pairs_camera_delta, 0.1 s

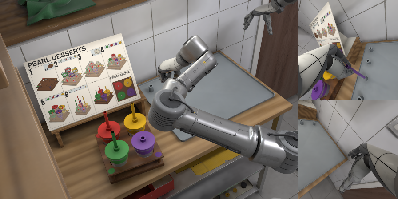R 523 -335 1571, 8 73 68, -80 -36 48, 104, tips 9 -10 133, 25 112 135, 6 113 135, -11 113 131. L 88 -74 1407, 8 73 68, 96 14 -26, 0, tips 16 -37 135, 18 -61 136, 7 -48 73, -11 -43 65. Base. Camera 1112, -8 -73 -68

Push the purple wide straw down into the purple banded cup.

R: position x=+0 y=+0 z=+0 ring ring_x=+0 ring_y=+0 ring_z=+0 | L: position x=-1 y=-13 z=-12 rotation rx=-0.1 ry=+0.0 rz=+0.0 grip=+1 thumb thumb_x=+1 thumb_y=-9 thumb_z=-3 index index_x=+1 index_y=+10 index_z=-3 middle middle_x=+0 middle_y=+0 middle_z=-2 ring ring_x=+0 ring_y=-1 ring_z=-2 | base forward=+0 left=+0 turn_left=+0.0
